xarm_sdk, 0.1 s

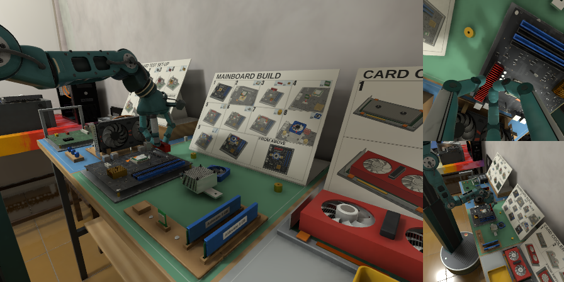R 258 324 862, 1 6 -100, -69 -72 -5, 10, tips 0 -25 153, 7 4 148, -7 4 147. Base. Camera 480 -314 1060, -8 95 -29, 100 8 -2
arm.set_servo_cartesian([257.5, 324.4, 861.8, -177.1, 1.9, -44.0])
arm.set_gripper_position(59)
arm.move_thumb(0.0, -25.0, 153.0)
arm.move_index(6.7, 3.9, 147.5)
arm.move_middle(-6.6, 3.8, 146.9)
base.move(0.0, 0.0, 0.0)

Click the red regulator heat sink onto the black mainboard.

arm.set_servo_cartesian([257.4, 324.8, 861.7, -177.1, 1.9, -43.5])
arm.set_gripper_position(0)
arm.move_thumb(0.0, 1.2, 139.9)
arm.move_index(-7.3, -6.1, 135.5)
arm.move_middle(6.4, -6.2, 135.9)
